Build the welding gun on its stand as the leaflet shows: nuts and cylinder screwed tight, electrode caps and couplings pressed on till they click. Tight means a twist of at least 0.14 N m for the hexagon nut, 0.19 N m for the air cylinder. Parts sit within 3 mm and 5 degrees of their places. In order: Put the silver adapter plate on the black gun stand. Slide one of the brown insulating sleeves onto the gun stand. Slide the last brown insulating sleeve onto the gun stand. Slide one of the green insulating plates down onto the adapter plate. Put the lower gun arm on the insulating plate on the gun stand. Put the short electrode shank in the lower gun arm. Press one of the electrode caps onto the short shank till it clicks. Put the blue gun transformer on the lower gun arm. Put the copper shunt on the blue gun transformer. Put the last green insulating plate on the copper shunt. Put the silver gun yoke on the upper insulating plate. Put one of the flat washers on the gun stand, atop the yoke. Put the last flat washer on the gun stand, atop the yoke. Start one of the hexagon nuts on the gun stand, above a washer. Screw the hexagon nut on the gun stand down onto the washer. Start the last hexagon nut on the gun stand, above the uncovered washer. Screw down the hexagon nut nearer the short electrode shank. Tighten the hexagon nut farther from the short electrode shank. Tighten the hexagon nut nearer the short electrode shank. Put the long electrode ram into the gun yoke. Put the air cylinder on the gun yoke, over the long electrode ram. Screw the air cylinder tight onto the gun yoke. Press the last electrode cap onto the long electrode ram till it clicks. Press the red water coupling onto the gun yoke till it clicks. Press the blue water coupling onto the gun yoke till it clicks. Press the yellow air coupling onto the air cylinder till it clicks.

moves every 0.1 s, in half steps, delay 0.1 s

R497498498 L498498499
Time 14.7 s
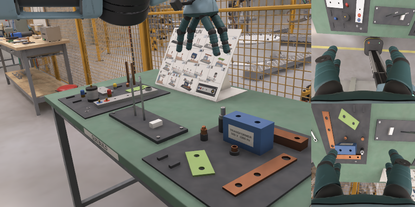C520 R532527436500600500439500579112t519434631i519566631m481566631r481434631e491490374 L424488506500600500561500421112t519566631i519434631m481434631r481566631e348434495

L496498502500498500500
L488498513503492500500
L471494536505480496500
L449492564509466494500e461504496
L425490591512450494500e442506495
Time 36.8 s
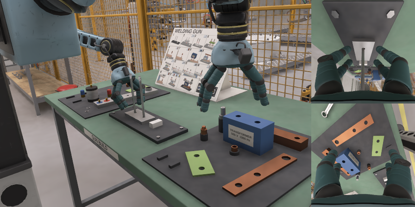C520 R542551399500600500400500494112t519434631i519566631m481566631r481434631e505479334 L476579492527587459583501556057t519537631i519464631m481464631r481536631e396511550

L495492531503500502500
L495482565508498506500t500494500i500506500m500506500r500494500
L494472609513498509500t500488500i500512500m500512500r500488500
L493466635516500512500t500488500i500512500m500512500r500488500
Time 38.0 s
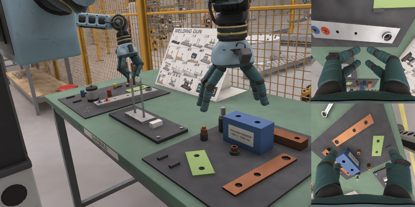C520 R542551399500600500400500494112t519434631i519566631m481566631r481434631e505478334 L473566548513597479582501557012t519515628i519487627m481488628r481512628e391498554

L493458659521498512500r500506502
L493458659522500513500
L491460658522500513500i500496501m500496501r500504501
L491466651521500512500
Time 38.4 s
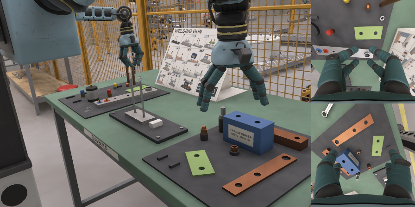C520 R542551399500600500400500494112t519434631i519566631m481566631r481434631e505478334 L473560572508599488582501557022t519520631i519482631m481482631r481518630e397495555

L494490613517498510500
L494514571
L496522534
L496514512506500502500
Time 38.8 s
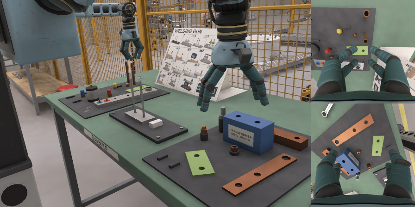C520 R542551399500600500400500494112t519434631i519566631m481566631r481434631e505478334 L471556596501600498582501558025t519521631i519479631m481480631r481520631e407494555

hold
hold
L498500499
hold
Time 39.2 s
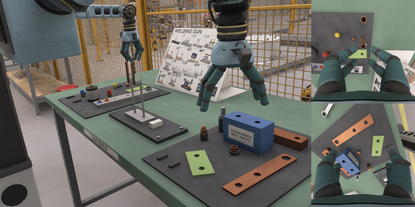C520 R542551399500600500400500494112t519434631i519566631m481566631r481434631e505478334 L471558598500600500582500558025t519521631i519479631m481480631r481520631e408495555

hold
hold
L500500497
hold
hold
hold
L498498499
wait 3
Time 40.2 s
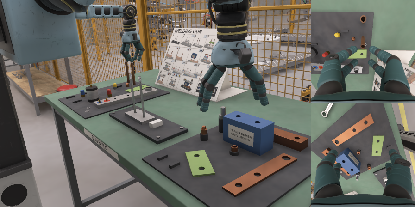C520 R542551399500600500400500494112t519434631i519566631m481566631r481434631e505478334 L471558598500600501582500558025t519521631i519479631m481480631r481520631e409495554

L498522496
L499544494498500499500
L498552496
L500544497
L498528499
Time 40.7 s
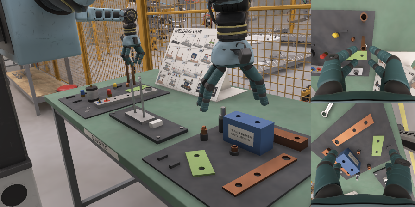C520 R542551399500600500400500494112t519434631i519566631m481566631r481434631e505478334 L471564598500600500582500558025t519521631i519479631m481480631r481520631e410497554

L498518499
hold
hold
hold
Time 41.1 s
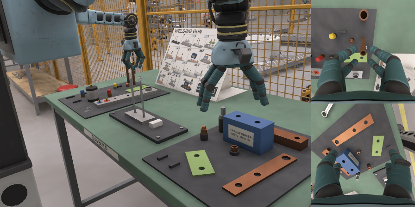C520 R542551399500600500400500494112t519434631i519566631m481566631r481434631e505478334 L472568598500600500582500558025t519521631i519479631m481480631r481520631e410498553

Lt500495500i500505500m500506500r500495500
hold
Lt500494500i500505500r500495500
Lt500494500i500505500m500506500r500495500
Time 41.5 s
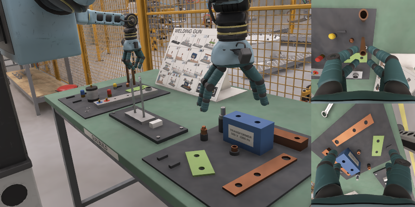C520 R542551399500600500400500494112t519434631i519566631m481566631r481434631e505478334 L472568598500600500582500558018t519517631i519483631m481484631r481517631e410498553

Lt500494500i500505500m500506500r500495500
Lt500494500i500505500r500495500
Lt500499500i500501500m500506500r500495500
Lm500506500r500495500
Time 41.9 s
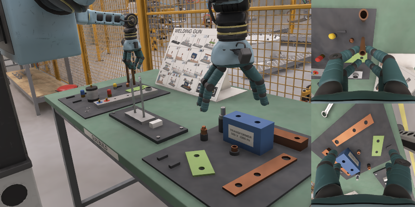C520 R542551399500600500400500494112t519434631i519566631m481566631r481434631e505478334 L472568598500600500582500558010t519512632i519486632m481490631r481512631e410498553

Lr500495500
Li500501499m500504500r500495500
Lt500496498i500505498m500503498r500497498
Lt500493497i500510496m500508495r500493496
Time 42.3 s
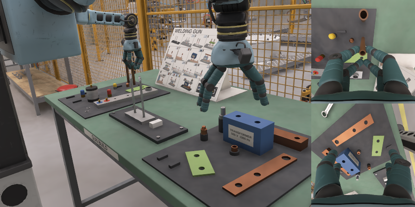C520 R542551399500600500400500494112t519434631i519566631m481566631r481434631e505478334 L472568598500600500582500558011t519512632i519485632m481494632r481508632e410498553

Lt500494498i500508498m500506497r500495497
hold
Lt500496499i500507498
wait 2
L497498498t500498499i500504499m500503499r500498499
L497496498t500499500i500499500m500500499r500499500
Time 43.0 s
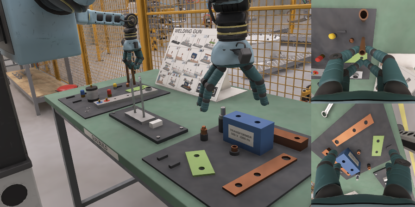C520 R542551399500600500400500494112t519434631i519566631m481566631r481434631e505478334 L472568598500600500582500558008t519511631i519486632m481495631r481507631e410498553

Lt500502500i500498500m500498500r500502500
L498494499t500504500i500496500m500496500r500504500
L498488499t500511500i500490499m500486500r500512500
L498478499t500508500i500493499
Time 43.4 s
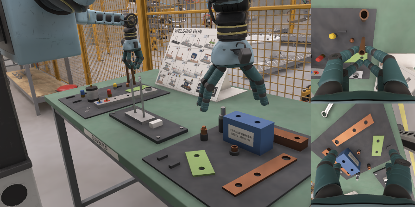C520 R542551399500600500400500494112t519434631i519566631m481566631r481434631e505478334 L472568597500600500582500558012t519513631i519484632m481493631r481509631e410498553

L498470499i500497499
L497466500
L497474498r500502500
Li500501500
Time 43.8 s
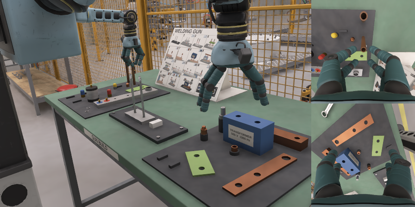C520 R542551399500600500400500494112t519434631i519566631m481566631r481434631e505478334 L472563598500600500582500558026t519521631i519478631m481480631r481519631e409497554

L498494499
hold
hold
hold
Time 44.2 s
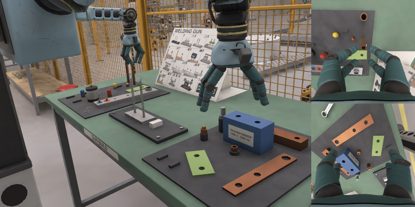C520 R542551399500600500400500494112t519434631i519566631m481566631r481434631e505478334 L472562598500600500582500558025t519521631i519479631m481480631r481520631e409496554

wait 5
L498510499
L498520499502502501500
L498528499
L498528499
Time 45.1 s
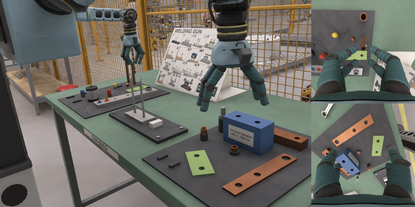C520 R542551399500600500400500494112t519434631i519566631m481566631r481434631e505478334 L472563598500600500582500557025t519521631i519479631m481480631r481520631e409497554

L497524498
L497516498
L498508499
L498504499
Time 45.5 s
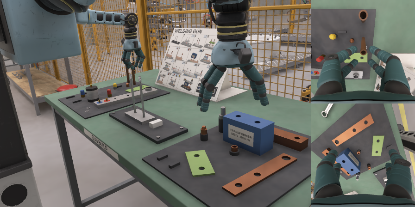C520 R542551399500600500400500494112t519434631i519566631m481566631r481434631e505478334 L472568598499600500582500557025t519521631i519479631m481480631r481520631e410498553

hold
Lt500494500i500504500m500505500r500495500
hold
Lt500494500i500504500
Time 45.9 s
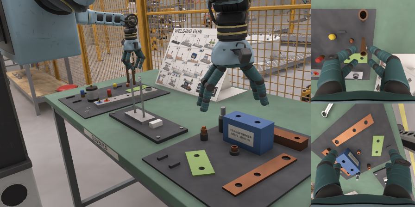C520 R542551399500600500400500494112t519434631i519566631m481566631r481434631e505478334 L472568598500600500582500557024t519520631i519480631m481480631r481520631e411498553

Lt500494500i500504500m500505500r500495500
Lt500494500i500504500m500505500r500495500
Lt500494500i500504500r500495500
Lt500499500i500499500m500505500r500495500
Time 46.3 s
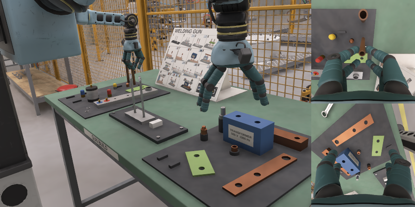C520 R542551399500600500400500494112t519434631i519566631m481566631r481434631e505478334 L472568598500600500582500557011t519512631i519484631m481486631r481514631e410498553

Lm500505500r500495500
Lm500505500r500495500
Li500501500m500505500r500495500
Lt500498499m500501500r500499500
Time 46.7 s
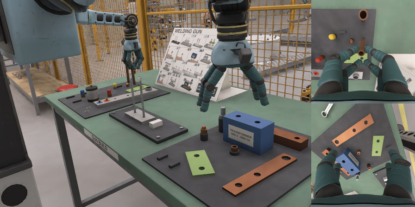C520 R542551399500600500400500494112t519434631i519566631m481566631r481434631e505478334 L472568598500600500582500557012t519511632i519483631m481491631r481508631e410498553

Lt500494498i500507498m500505498r500495498
Lt500491497i500512496m500510495r500490495
Lt500492497
Li500512495r500490495
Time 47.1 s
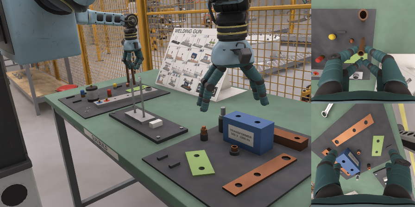C520 R542551399500600500400500494112t519434631i519566631m481566631r481434631e505478334 L472568598500600500582500557009t519509631i519484631m481494631r481506631e410498553

Lt500493497i500513495m500510495r500490495
hold
L498494499t500492497i500513495m500511495r500489495
L498486499
L498460499i500514495
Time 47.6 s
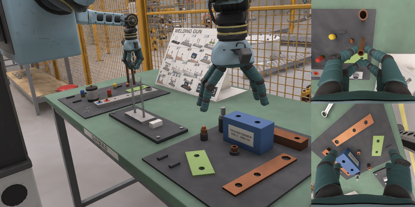C520 R542551399500600500400500494112t519434631i519566631m481566631r481434631e505478334 L472568598500600500582500557008t519508631i519485631m481494630r481506630e410498553

L498420499r500489494
L498384496
L498360489
L498362469
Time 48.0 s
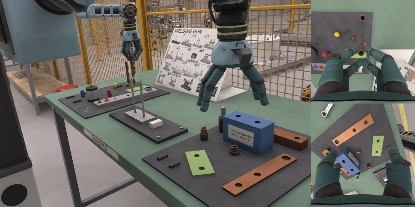C520 R542551399500600500400500494112t519434631i519566631m481566631r481434631e505478334 L472554598500600501582500557007t519508631i519485631m481494630r481505630e408494555

L502382438
L506412401
L509442369498500503500
L511464346
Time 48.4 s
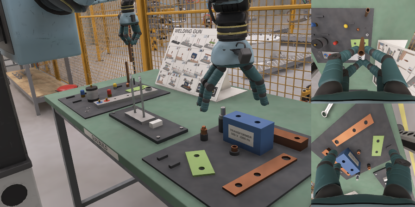C520 R542551399500600500400500494112t519434631i519566631m481566631r481434631e505478334 L473536586500600501582499557007t519508631i519485631m481494630r481505630e403488556

L512474334
L511476329e504494501
L511476329495500504500e517492500
L511478329
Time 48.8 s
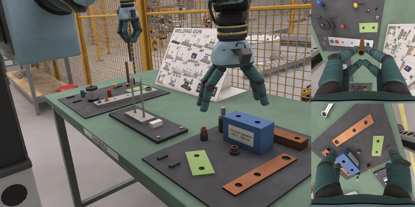C520 R542551399500600500400500494112t519434631i519566631m481566631r481434631e505478334 L475531559499600502582500557007t519508631i519485631m481494630r481505630e400487556

L511478329
L512478327
L511476329496500502500
L512476330
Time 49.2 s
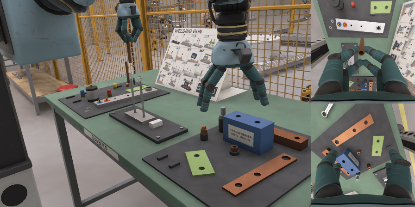C520 R542551399500600500400500494112t519434631i519566631m481566631r481434631e505478334 L478527531498600501582501557007t519508631i519485631m481494630r481505630e406486556

L512476330496500502500e601474476
L512478330e607462463
L511478329496500502500
L507492355
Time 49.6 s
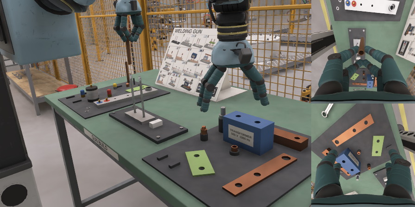C520 R542551399500600500400500494112t519434631i519566631m481566631r481434631e505478334 L480523502497600500582502557007t519508631i519485631m481494630r481505630e422483552

L503514399
L499526446
L496522478
L496512492t500493497i500511496m500509496r500491496
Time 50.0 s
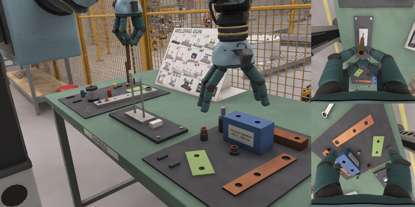C520 R542551399500600500400500494112t519434631i519566631m481566631r481434631e505479334 L482525486496600500582503557007t519508631i519485631m481494630r481505630e435481545

Lt500496498i500507497m500506497r500495498
Li500506498m500504498r500496498
hold
Lt500496499
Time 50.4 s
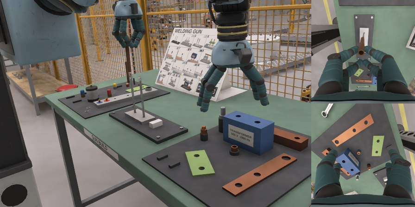C520 R542551399500600500400500494112t519434631i519566631m481566631r481434631e505478334 L481526485496600499582504557008t519509631i519485631m481494630r481506630e436482545

hold
hold
hold
hold
L497498500502498497500
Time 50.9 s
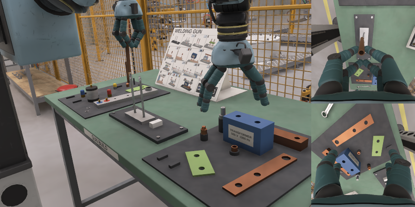C520 R542551399500600500400500494112t519434631i519566631m481566631r481434631e505478334 L482526485496600499582504557008t519509631i519485631m481494630r481506630e436482545

L496500499505498496500
L494506501
L494514501
L496516502
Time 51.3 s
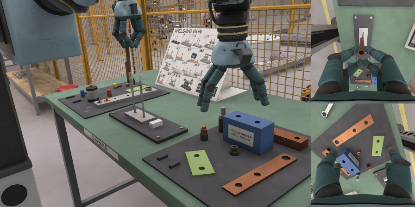C520 R542551399500600500400500494112t519434631i519566631m481566631r481434631e505478334 L481526485498600501582501558008t519509631i519485631m481494630r481506630e436482545

L497516500
hold
Lt500495498i500508498m500506498r500494498
Lt500497498i500505498m500505498r500495498
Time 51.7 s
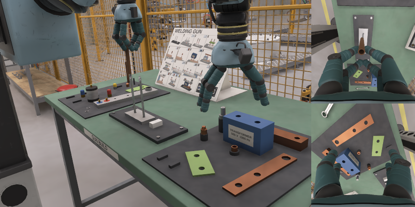C520 R542551399500600500400500494112t519434631i519566631m481566631r481434631e505478334 L481529485498600501582501558006t519508631i519486631m481494630r481506630e436483545

Li500506498m500506498r500494498
Lt500496498i500507497m500507497r500493497
Lt500496499i500506498m500506497r500494497
L497498500t500497499i500504499m500505498r500495498
L497494500
L498494499501500498500
L499496494507500497500
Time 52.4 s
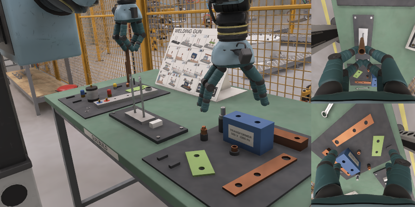C520 R542551399500600500400500494112t519434631i519566631m481566631r481434631e505479334 L481529485498600501582501558006t519508631i519486631m481494631r481506631e436483545

L499498494510502497500
hold
L497498498504500501500
hold
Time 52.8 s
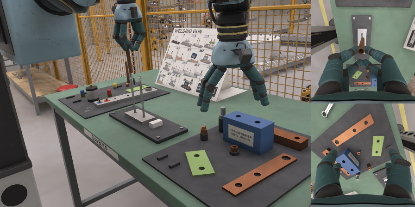C520 R542551399500600500400500494112t519434631i519566631m481566631r481434631e505478334 L482528484499600505582498557006t519508631i519486631m481494631r481506631e438482544

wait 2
L497500500
hold
L496500502
hold
L496500502
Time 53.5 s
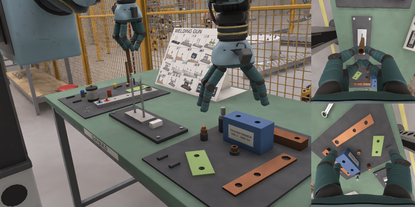C520 R542551399500600500400500494112t519434631i519566631m481566631r481434631e505478334 L482528484498600506582498558006t519508631i519486631m481494631r481506631e438482543

hold
hold
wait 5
L498500499498500503500
L500502497497500508500
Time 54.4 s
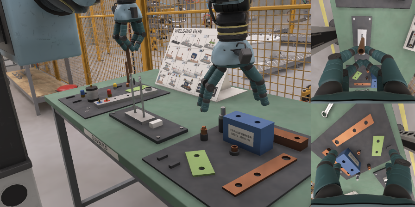C520 R542551399500600500400500494112t519434631i519566631m481566631r481434631e505478334 L482528485498600506582498558006t519508631i519486631m481494631r481506631e438482543

L498502499497500508500i500506498
L498500499
hold
hold
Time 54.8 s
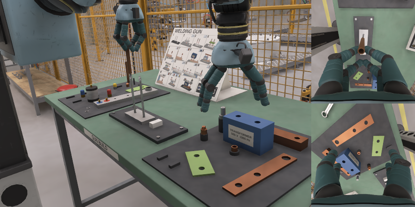C520 R542551399500600500400500494112t519434631i519566631m481566631r481434631e505478334 L482528484495600504582502558005t519508631i519486631m481494631r481506631e439482543

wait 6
L496500502
L495500504
L495502504
L496502502
L497504500
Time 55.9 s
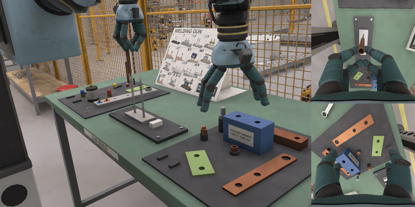C520 R542551399500600500400500494112t519434631i519566631m481566631r481434631e505478334 L482529485495600504582502558005t519508631i519486631m481494631r481506631e439482543

L497506500
L497508500
L497508500
Lt500498499
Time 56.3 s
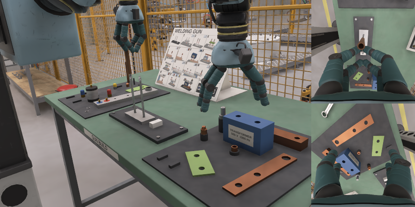C520 R542551399500600500400500494112t519434631i519566631m481566631r481434631e505478334 L482530484494600504582502558000t519506630i519489630m481494631r481506631e439483543

Lt500497499i500503499m500507497r500493497
L497500500i500504498m500508496r500491496
Lt500496499i500505498m500510496r500490496
Lt500496498i500506497m500511495r500489495
Lt500495498i500507497m500512494r500488494
Li500508497m500513494
hold
Lm500512494r500488494
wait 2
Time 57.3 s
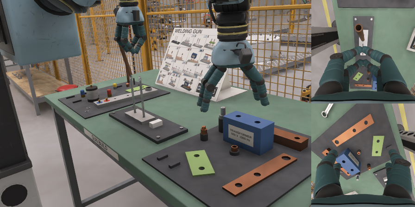C520 R542551399500600500400500494112t519434631i519566631m481566631r481434631e505478334 L482530485495600504582502558000t519504629i519492629m481494630r481506630e439483543

Lt500497498i500506497m500510495r500490495
Lt500505500i500498499m500500498r500500498
Lt500516501i500489501m500487500r500513500
Lt500519502i500485502m500482501r500518501
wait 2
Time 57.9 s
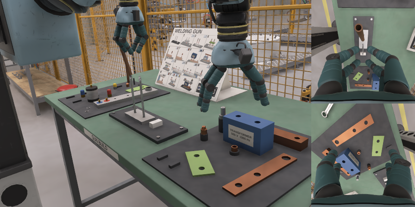C520 R542551399500600500400500494112t519434631i519566631m481566631r481434631e505478334 L482530485495600504582502558021t519519631i519482630m481483631r481517631e439483543

Li500496501
hold
L493498503496500495500
L485496504488500489500
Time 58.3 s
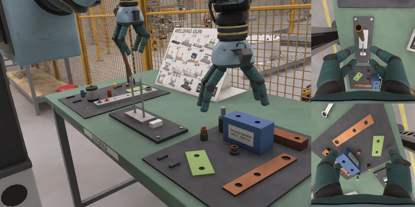C520 R542551399500600500400500494112t519434631i519566631m481566631r481434631e505478334 L482530485495600504582502558031t519523631i519476631m481476631r481523631e439483543

L477494508479500481500
L470492518471500475500
L469492527469500471500
L469492534468500470500
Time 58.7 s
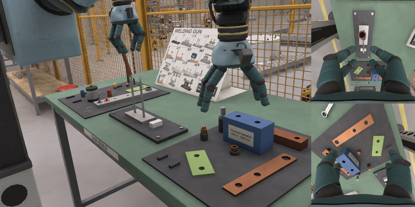C520 R542551399500600500400500494112t519434631i519566631m481566631r481434631e505478334 L479529486506599492582500558031t519523631i519476631m481476631r481524631e430485548

L471494534469500471500
L474494530475500477500
L479496522483500483500
hold
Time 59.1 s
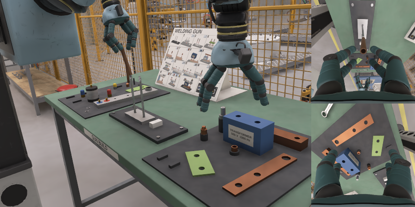C520 R542551399500600500400500494112t519434631i519566631m481566631r481434631e505478334 L475528491522594475581496558031t519523631i519476631m481476631r481524631e409489555

L495498504495500497500
hold
hold
hold
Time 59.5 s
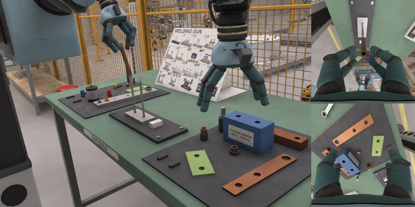C520 R542551399500600500400500494112t519434631i519566631m481566631r481434631e505479334 L474528492524593473581496558031t519523631i519476631m481476631r481524631e403490556

L497500500
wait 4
Lt500496500i500504500m500504500r500496500
Lt500495500i500505500m500506500r500494500
Lt500495500i500505500
Lt500495500i500505500m500506500r500494500
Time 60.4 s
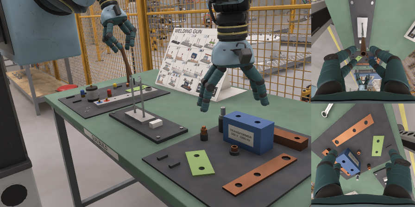C520 R542551399500600500400500494112t519434631i519566631m481566631r481434631e505479334 L474528492524593473581496558026t519521631i519479631m481479631r481521631e403490556

Lt500495500i500505500m500506500r500494500
Lt500495500i500505500m500506500r500494500
Lt500495500i500505500m500506500r500494500
Lt500495500i500505500m500506500r500494500
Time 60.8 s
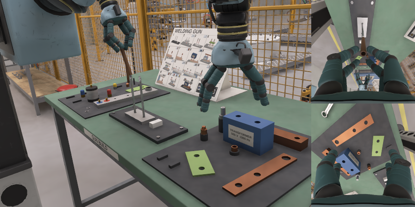C520 R542551399500600500400500494112t519434631i519566631m481566631r481434631e505479334 L474528492524593473581496558015t519515631i519484631m481485631r481514631e403490556

Lt500495500i500505500m500506500r500494500
Lt499500500i500501500m500506500r500494500
Lm500506500r500494500
Lt500496498i500507497m500504498r500496498
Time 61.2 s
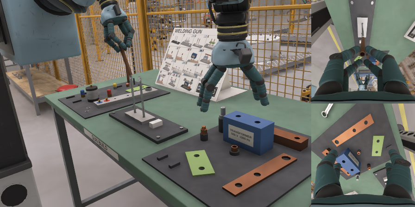C520 R542551399500600500400500494112t519434631i519566631m481566631r481434631e505479334 L474528492524593473581496558009t519512632i519486632m481492631r481508631e403490556

Lt500491496i500512495m500508495r500492495
Lt500489496i500515494m500512493r500488493
Lt500490496m500511494r500489494
Li500515494
